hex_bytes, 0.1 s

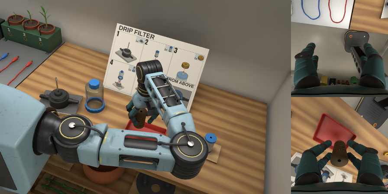R 68 761 674, -1 100 0, -97 -1 -24, 36, tips 18 -26 131, 19 26 131, -19 26 131, -19 -27 131. L -613 662 752, 0 100 0, 97 0 -23, 112, tips 19 66 131, 19 -66 131, -19 -66 131, -19 66 131. Base. Camera 896, 8 69 72, 99 -11 0

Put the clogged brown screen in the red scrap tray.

8257D982B800800800AE2800800800800800800800800800800800800800800800800800800000800800800800800800800800800800800800800800800
